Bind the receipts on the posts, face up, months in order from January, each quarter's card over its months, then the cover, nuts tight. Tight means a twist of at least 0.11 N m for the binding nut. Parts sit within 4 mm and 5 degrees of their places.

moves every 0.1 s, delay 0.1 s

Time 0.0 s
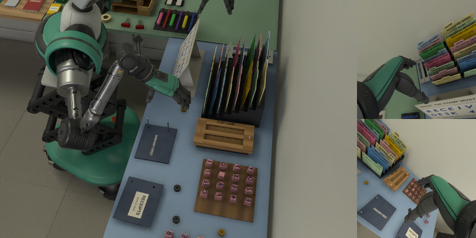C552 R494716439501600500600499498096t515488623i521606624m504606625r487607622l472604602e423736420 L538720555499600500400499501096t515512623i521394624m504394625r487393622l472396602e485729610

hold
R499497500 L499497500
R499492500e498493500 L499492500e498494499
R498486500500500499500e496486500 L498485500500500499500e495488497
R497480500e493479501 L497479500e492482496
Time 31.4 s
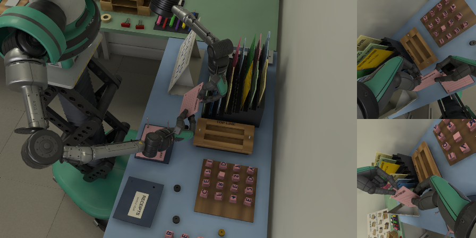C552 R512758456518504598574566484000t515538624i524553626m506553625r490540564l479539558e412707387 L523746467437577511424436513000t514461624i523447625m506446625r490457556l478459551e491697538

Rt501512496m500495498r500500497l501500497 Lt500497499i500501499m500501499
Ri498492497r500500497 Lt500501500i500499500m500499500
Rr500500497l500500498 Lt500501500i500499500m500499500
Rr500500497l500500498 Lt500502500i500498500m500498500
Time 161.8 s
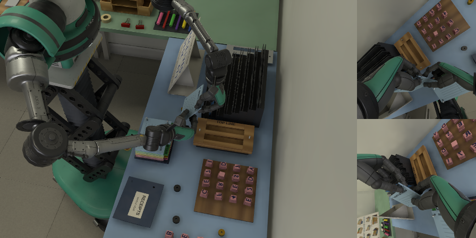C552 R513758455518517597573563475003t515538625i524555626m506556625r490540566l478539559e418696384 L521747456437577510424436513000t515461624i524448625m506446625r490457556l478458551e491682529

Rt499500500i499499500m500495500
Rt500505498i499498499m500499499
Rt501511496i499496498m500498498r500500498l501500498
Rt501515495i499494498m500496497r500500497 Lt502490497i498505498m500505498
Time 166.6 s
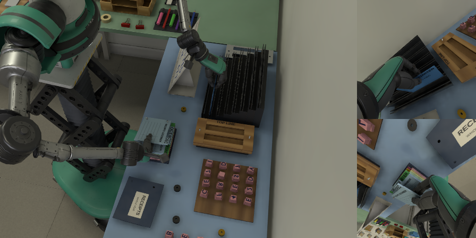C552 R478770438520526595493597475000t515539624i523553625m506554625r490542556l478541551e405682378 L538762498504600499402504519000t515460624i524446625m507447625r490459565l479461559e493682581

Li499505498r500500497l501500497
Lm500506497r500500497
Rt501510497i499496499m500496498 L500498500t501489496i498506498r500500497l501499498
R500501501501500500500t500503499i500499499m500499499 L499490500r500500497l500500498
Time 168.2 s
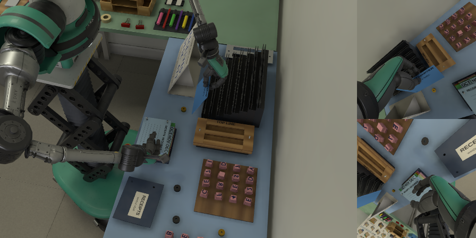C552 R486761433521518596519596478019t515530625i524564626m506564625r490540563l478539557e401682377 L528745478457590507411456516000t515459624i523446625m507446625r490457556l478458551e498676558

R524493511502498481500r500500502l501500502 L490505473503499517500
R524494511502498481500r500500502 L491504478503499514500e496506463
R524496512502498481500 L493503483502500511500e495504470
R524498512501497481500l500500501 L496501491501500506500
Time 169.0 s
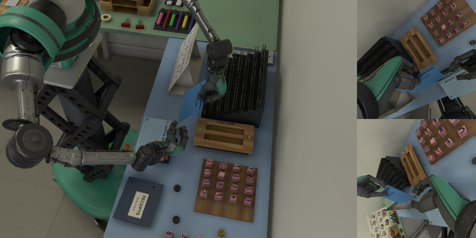C552 R506758443517503598568572486019t515530625i524564626m506564625r490540566l479539560e410696382 L523747467437577510424436513000t515459624i523446625m507446625r490457556l478458551e496680541

R515501507501499488500
R509501504501500493500e500517507
R504500502501500497500e497511505
L499500500500500501500
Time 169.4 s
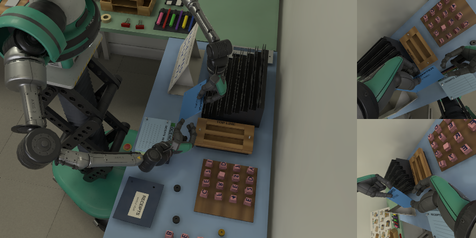C552 R510759445516500599576564487019t515530625i524564626m506564625r490540566l479539560e411703385 L523747467437577510424437513000t515459624i523446625m507446625r490457556l478458551e496680541

R500499500
L500500500
hold
R500499501
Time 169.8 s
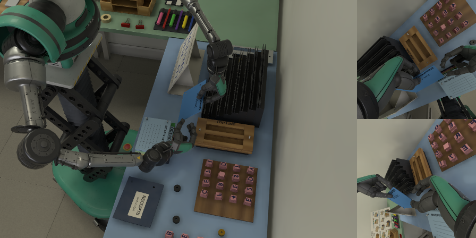C552 R510758445516500599576564487019t515530625i524564626m506564625r490540566l479539560e411703385 L523747467437577510424436513000t515459624i523446625m507446625r490457556l478458551e495680541

R502499508501500502500
R504499516502500504500e506504503
R504499522501500504500e507505504
R503499522t500504500i500497500m500498500
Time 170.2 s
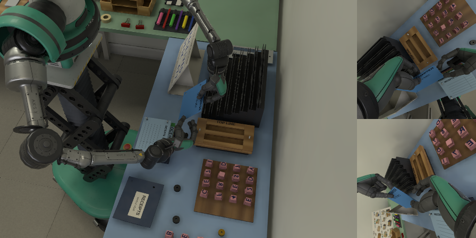C552 R512758450517499599573567488019t515530625i524564626m506564625r490540566l479539560e413704386 L523747467437577510424436513000t515459624i523446625m507446625r490457556l478458551e495680541

R503499519t500506500i500494500m500495500
R502500514
R501499508t500505500i500494500m500495500
Rt500505500i500494500m500495500
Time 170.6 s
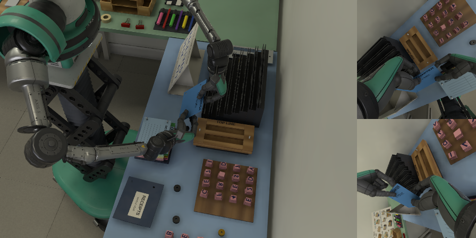C552 R513758456517499599573568488008t515536625i524558626m506559625r490540566l479539560e415705387 L523747467437577510424436513000t515459624i523446625m507446625r490457556l478458551e495680541

R500499501t500505500i500494500m500495500
Rt500505500i500495500m500495500
Rt500502500i500498500m500495500
Rt501505498i499496498m500499499
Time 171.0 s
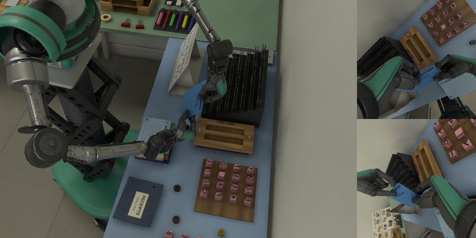C552 R513758456517499599573568488000t514539625i524553627m506554626r490540566l479539560e415705387 L523747467437577510424436513000t515459624i523446625m507447625r490457556l478458551e495680541

Rt502510496i498494497m500498498r500500498l500500498
Rt502516494i499495497m500497497r500500497
Rt502517494l501500497 Lt500492497i500504499m499505498
Ri499495498r500500497 Lt500497499i500501499m500502499
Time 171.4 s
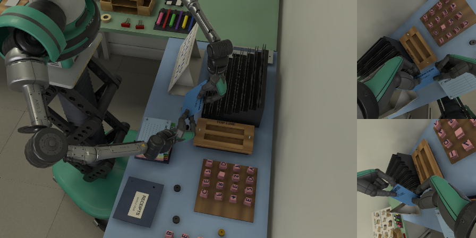C552 R513758456517499599573568488000t514539625i524551626m506553624r490540563l479539557e415705387 L523747467437577510424436513000t514459624i523447625m507446625r490457556l478458551e495680541

Rt502515495r500500497l501501497 Lt501500500i500499500m500499500
Rr500500497 Lt500501500i500498500m500498500
Lt500501500i500497501m500498500
Rr500500497l500500498 Lt500502500i500497500m500498500
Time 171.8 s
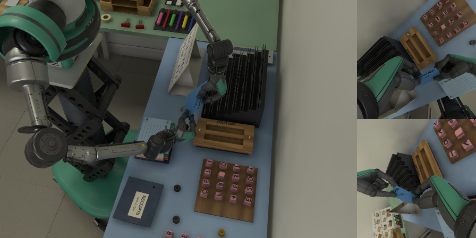C552 R513758456517499599573568488000t514539625i524550626m506553624r491540560l479540554e415705387 L523746467437577510424436513002t514462624i523445625m507445625r490457556l478458551e495680541

Lt500505500i500494500m500494500r500501501l500501501
Lt501506499r500503503
Rt503515495r499501498l500501498 Lt501506499i500496500r500502506l500501504
Lt501502500
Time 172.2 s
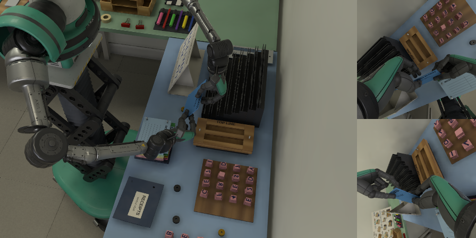C552 R513758456517499599573568488000t514539625i524550625m506554624r490540558l479540552e415705387 L523747467437577510424436513014t515468624i523439625m507439625r490460559l478460553e495680541

L501498500r500500503l501501506
Ri499497498r500502499l500501499 L507491499r500500502
R498501499 L513483501500500499500t500499500r500500502l501501504
R491505497500500503500 L518482515500500497500r500500502
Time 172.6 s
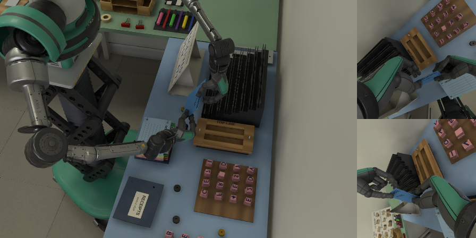C552 R513758456517499599573568488000t514539625i524550625m506554624r490542556l478542551e415705387 L526743467437577510424436513015t515469624i523439625m507439625r490460563l479461559e495679540

R483508495500501508500 L519486532499500495500r500500502
R477504492499502513500 L518492545498501494500r500500502
R475498488499502517500 L515496550498501494500e504493551
R474494485499502519500 L514498551499501494500e500493550
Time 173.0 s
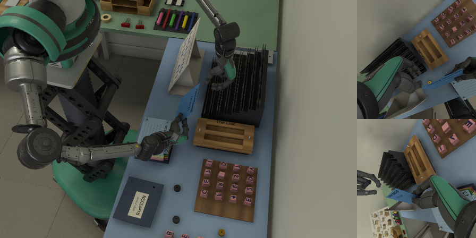C552 R504760453519503598560579486000t514540625i524550625m507554624r490542556l478542551e411698383 L533740483444582509419443515015t515468624i523439625m507439625r490460566l479461560e498676556

R475493484499502519500 L513498550499501494500e496494549
R475493483499502519500t504515494i499497498r500501500 L513499550499501493500e494496546
R475495484499502520500 L513498551499501493500e491496545
R473498485499502520500 L513499551499501493500e488498543
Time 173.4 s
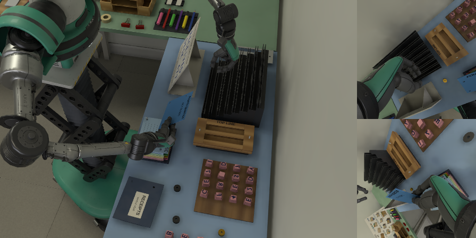C552 R494758446522509597536592483000t514540624i524550625m507554624r490543556l478542551e407687379 L539739504452587509414451517015t515468624i523439625m507439625r490460566l479461560e495674576

R472500485499502520500 L514498551498501494500e485499542
R472508484499502520500 L514498550498501494500e484499538
R473517485499502519500 L513499550499501493500e482499537
R477521487499502516500 L513499550499501493500e481499534
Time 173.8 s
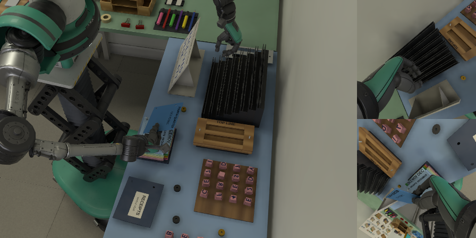C552 R483761440522516596509598481000t514540624i524550625m507554624r490543556l478542550e402682378 L546739525461592507410461519015t515468624i523439625m507439625r490460566l479461560e489673592

R482520490499501513500 L513500550499501494500
R489513495499500508500 L514498549499501493500
R495507498 L513500547499501494500
L510499538499500495500
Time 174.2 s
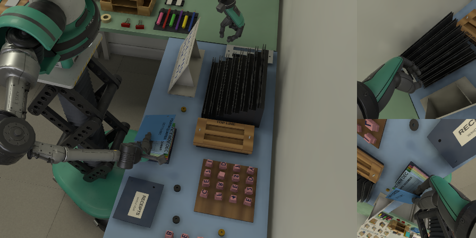C552 R477767437521520596496598481000t514540624i524550625m507554624r490543556l478542550e402683378 L551739545470595506407469521015t515468624i523439625m507439625r490460566l479461560e480674604

L507499526499500496500
L503499513
Rt505516495
L500500500
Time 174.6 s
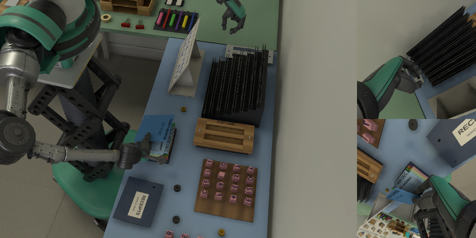C552 R477767437521520596497598480000t514540624i524550625m507554624r490543556l478542550e402683378 L553739552473596505406473521015t515468624i523439625m507439625r490460566l479461560e477674608

L500500500
R500499500
R500496500501500503500
R500494500502501506500
R501498500503502509500
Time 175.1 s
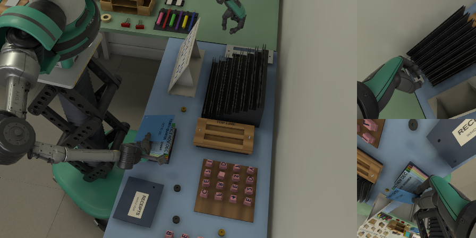C552 R477766437521520596494598481000t514540625i524550625m507554625r490543556l478542550e402683378 L553739552473596505406473521015t515468624i523439625m507439625r490460566l479461560e477674608

R500503500504501511500
R500506500504501511500
R500505500504501509500
R500503500502501506500
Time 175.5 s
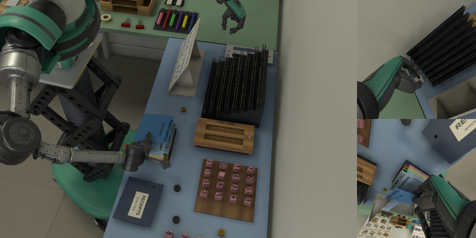C552 R477768437520517596479597487000t514540625i524550625m507554625r490543556l478542550e406684378 L553739552473596505406473521015t515468624i523439625m507439625r490460566l479461560e477674608

R500501500501500503500
hold
R500500500
hold
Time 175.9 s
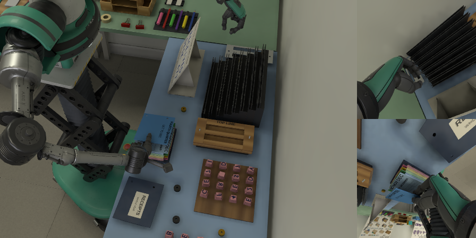C552 R478768437520517597475596488000t514540625i524550625m507554625r490543556l478542550e407685379 L553739552473596505406473521015t515468624i523439625m507439625r490460566l479461560e477674608

hold
R500502500501500500500
R500503500
R500503500499500500500
R500502500497500500500
R500501501496500501500
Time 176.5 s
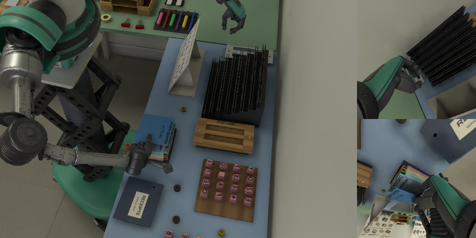C552 R478769437520517597475596488000t514540625i524550625m507554625r490543556l478542550e408685379 L553739552473596505406473521015t515468624i523439625m507439625r490460566l479461560e477674608

R500500501495500501500
R500500501494500501500
R500500501494500501500e502493499
hold
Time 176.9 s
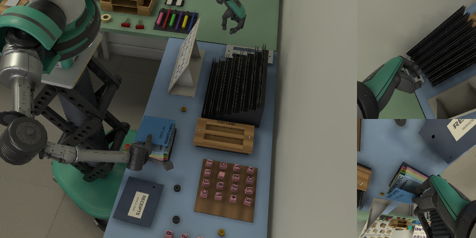C552 R478770437519524595474595481000t514540625i524550625m507554625r490543556l478542550e409683379 L553739552473596505406473521015t515468624i523439625m507439625r490460566l479461560e477674608

hold
hold
Rt504512496i500499500m499496499 L493502489500501499500t500498500i500501500m500502500
R500500501500499500500t501504499m500499500 L486505477500502499500t500495500i500504500m500504500e502498498
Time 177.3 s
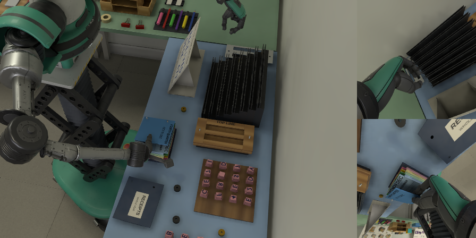C552 R478770438519526595474594479000t514540625i524550626m507554625r490543556l478542550e409683378 L553739552473596505406473521014t515468624i523439625m507439625r490460566l479461560e477674608

Rt500499500i499500500m500501500 L478508464499504498500m500504500e503499497
R499500499i499499500m500500499 L474509457499505497500t500496500i500504500m500505500e505500494
R498499492t500499500i499500500m500501499 L471510453498505497500t500496500i500504500m500505500
R497498484t500499500i500501500m500501500 L470510453498504497500t500496500i500504500m500505500
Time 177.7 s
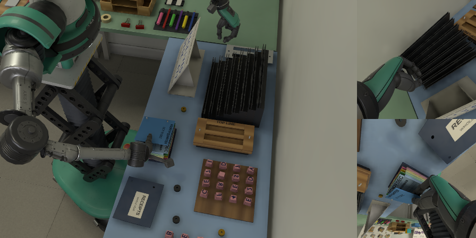C552 R478770437518526595474594479001t514538625i523551626m506556625r490543556l478542550e409682379 L544742537477597506407476527004t515463624i523443625m507444625r490460566l479461560e479674605

R496493477t500496499i500505500m500505500 L470512454499504498500t500496500i500504500m499505500
R496486473t501491499i501515499m500510500r500499502l500499501 L470510453499505497500t500496500i500504500
R498487463498498498500t501490500i500515500m500511501r500498506l500498505 L471510453498505497500t500496499i500502499m500502499
R499493454497495496500t501494500i500509500m500506501r500499504l500498504 L471510453498505497500t500491497i499504499m500504498r500500498l500499498e516505476
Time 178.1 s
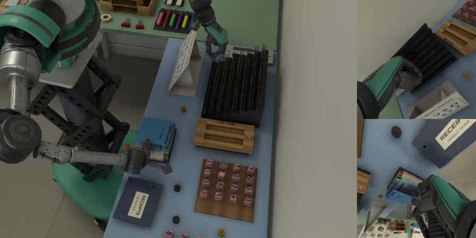C552 R476766427519526595474594479015t515532624i524561626m506563625r490542557l478541551e403681378 L532747517481598505408481533000t515459625i524448625m506449625r490460566l479461560e484678599

R500499449496494495500m500501500r500497504l501499506 L471511453499505497500t501487495i499506498m500506497r500500497l501500497e517505473
R500503447496494495500m500499500r500498504 L471511453499505497500t500496498i500502499m500503499r500500497l501500497e516508471
R500503447496494495500l501500504 L470511453498505498500t500497499i500501499r500500497l500500497e515509467
R500503449496494495500l500500502 L470510453498505498500m499502499r500500497
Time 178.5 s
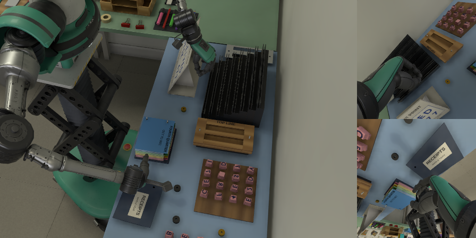C552 R475766406513531594482594472023t515528624i524566626m506566625r490539563l479539558e403681377 L520751498486599505409485540000t515458624i524449625m507450625r490460563l479461557e491680587

R500503457497494495500r500501501 L471511454498505497500i499501500r500499498l500499498
R500502467498496496500r500501501 L471511454499504497500l500499499
R500501482498498498500r500501501 L471510453499504497500
R500501492 L471510453498505497500e506510455
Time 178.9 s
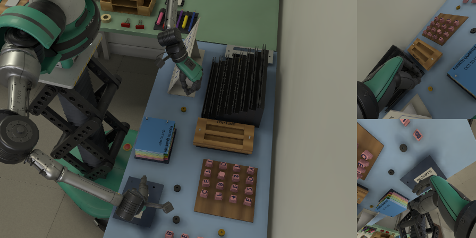C552 R475767390508534594490594467023t515528624i524566626m506566625r490540565l479539559e405682378 L508756479490599504412489546000t515458624i523448625m506450625r490459560l479460554e495686570

L471511454498505497500
R500500500500500500500 L471510454498505496500
L471510454499505497500
L471511454499505497500e492512453
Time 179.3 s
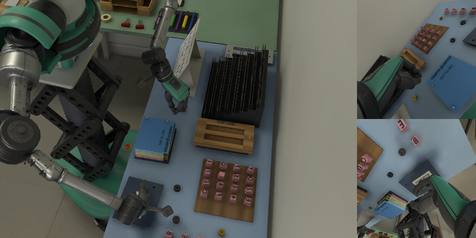C552 R475767389508534594491594466023t515528624i524566626m506566625r490540566l479539559e405682378 L496760459494600502415494552000t515458624i523448625m506450625r490459560l478460554e495691551

L471511454498505497500e489510453
L471510455498505497500e486510455
L475508461498504497500
R500499500 L481507470e485514473
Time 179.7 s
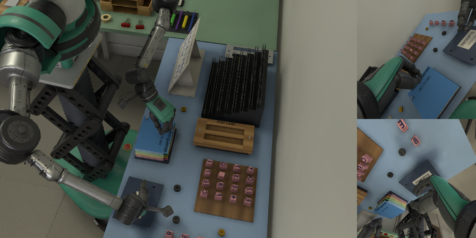C552 R475767389508534594491594466023t515528624i524566626m506566625r490540566l479539559e405682378 L485765440498600501419498558000t515458624i523448625m506450625r490459560l478460554e490696533

L490504483499501499500e489514487
L496501494499501499500e494511497
Le498506502
L500500501
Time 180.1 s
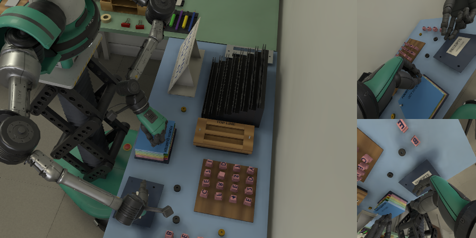C552 R475767388508534594491594466023t515528624i524566626m506566625r490540566l479539559e405682378 L481766434500600500420500560000t515458624i523448625m506450625r490459560l478460554e486700529

hold
hold
B500496500
B500488500
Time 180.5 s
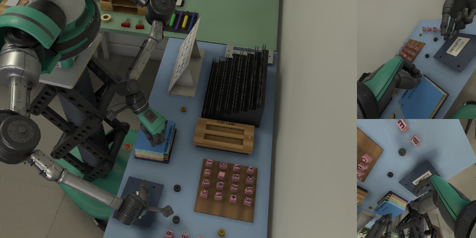C552 R475767388508535594491594466023t515528624i524566626m506566625r490540566l479539559e405682377 L481766434500600500420500560000t515458624i523448625m506450625r490459560l478460554e486700529

B501476500
B501466500
L499501495 B501459500
B500458500
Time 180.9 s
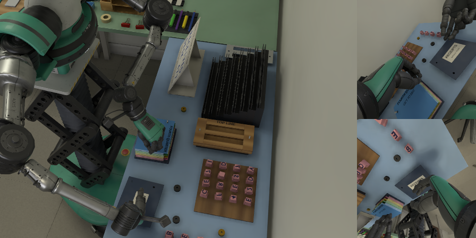C552 R472767376508535594491594466023t515528624i524566626m506566625r490540566l479539559e402682365 L478766421500600500420500560000t515458624i523448625m506450625r490459560l478460554e483700517

B501461500
B501469500
B501479500
hold
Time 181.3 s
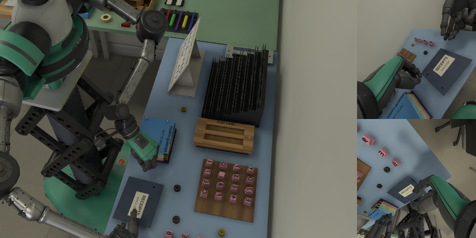C552 R469768362508534594491594467023t515528624i524566626m506566625r490540566l479539559e399682352 L475766408500600500420500560000t515458624i523448625m506450625r490459560l478460554e480700504

hold
hold
hold
hold
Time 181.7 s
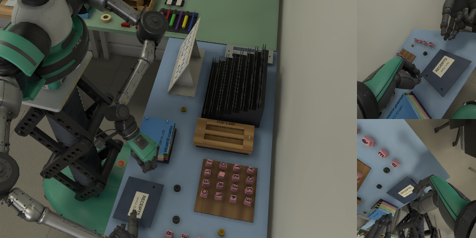C552 R469767363508535593491594466023t515528624i524566626m506566625r490540566l479539559e399682352 L475766408500600500420500560000t515458624i523448625m506450625r490459560l478460554e480700504

hold
hold
hold
hold
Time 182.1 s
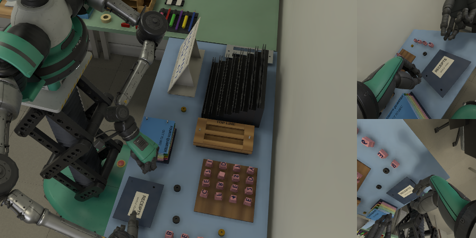C552 R469767362508534594491594466023t515528624i524566626m506566625r490540566l479539559e399682352 L475766408500600500420500560000t515458624i523448625m506450625r490459560l478460554e480700503

hold
R499509501 L500513501e494515503
R499517503 L501526502e488530507
R499522504 L501534504e483536509
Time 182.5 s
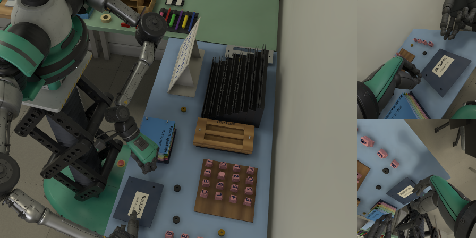C552 R469771363508534594491594466023t515528624i524566626m506566625r490540566l479539559e401683352 L475771408500600500420500560000t515458624i523448625m506450625r490459560l478460554e478706505

R499520504500499500500 L501531504e482532508
R499513503 L500521503e487520505
R499506501500500500500 L500510502e494509502
hold
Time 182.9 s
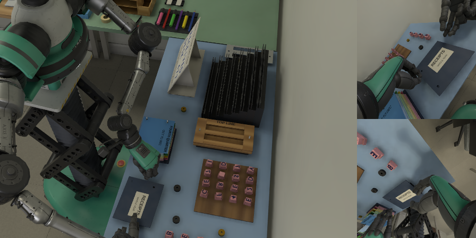C552 R468776364507534594491594466023t515528624i524566626m506566625r490540566l479539559e403686353 L475781410500600500420500560000t515458624i523448625m506450625r490459560l478460554e473715507

hold
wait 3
R500499501
hold
R500500501
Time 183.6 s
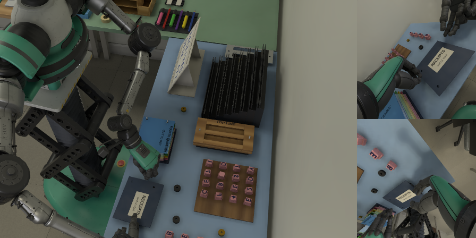C552 R468776364507534594491594467023t515528624i524566626m506566625r490540566l479539559e403686353 L475781409500600500420500560000t515458624i523448625m506450625r490459560l478460554e473715507

hold
hold
R498500496 L497507499e494508499
R497500491500501500500 L495515497e487516498
R497500492 L495516497e485516499
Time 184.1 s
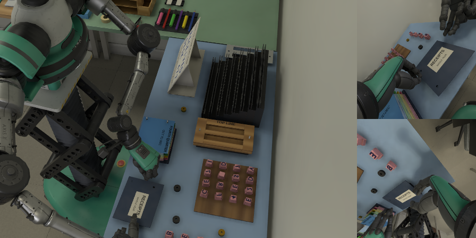C552 R468777363508534594491594467023t515528624i524566626m506566625r490540566l479539559e403686353 L474784409500600500420500560000t515458624i523448625m506450625r490459560l478460554e470718507

R499500497 L497511499e489512500
L499507500e492508501
L500507501e493508501
L500505500500500500500e493507501
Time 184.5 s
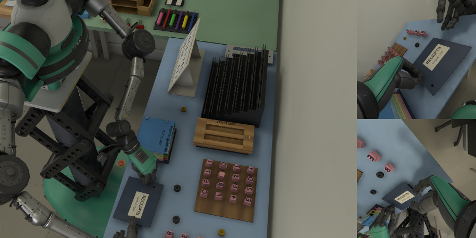C552 R467777362508534594491594467023t515528624i524566626m506566625r490540566l479539559e403686353 L473787408500600500420500560000t515458624i523448625m506450625r490459560l478460554e466722507

L500505500t500492497i499503498m500504498e493508501
L500504500t501488495i499505498m500506497r500499499l500500499e493507501
Lr500499498l500499498e494506502
Lt501489496r500499497
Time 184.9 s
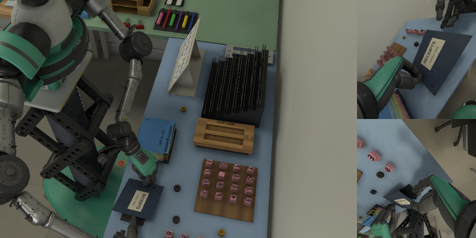C552 R468777362508534594491594467023t515528624i524566626m506566625r490540566l479539559e403686353 L474789408500600500420500560000t516457623i523449625m507450625r490458559l478459553e464724508

Li499505498l500499498
Lr499499498
Lt500497499i500501499m499502499r499499498l500499498
R500500501 Li500501500m499501500r499500500l501500500
R501502510 Lt500498499i499500500r500501502l501501502
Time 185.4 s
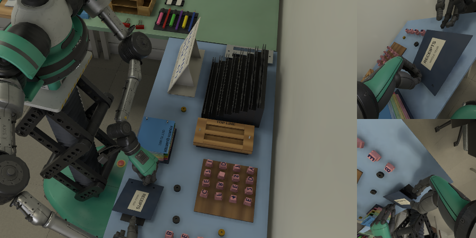C552 R468777362508534594491594467023t515528624i524566626m506566625r490540566l479539559e403686353 L474789409500600500420500560000t516457624i524449625m506450625r490457556l478458551e464725508

R502505519499500500500 Lr500501503l501502503
R502507524
R502508524t500502500i500496500m500497500 Li500501500r500500502
R502508522t500505500i500493500m500495500 Lt500496499l500500501
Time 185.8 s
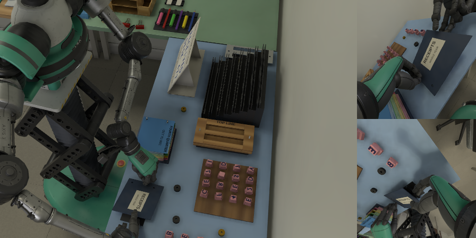C552 R468780371508535593491593466022t515528624i524565626m506565625r490540566l479539559e403686353 L473789409500600500420500560000t515458624i523449625m506450625r490458559l479460554e464725508

R502506518i500493499m500495500
R500503510t500504500i500493499m500495500
Rt500504500i500494500m500495500
R499500500t500504500m500495500
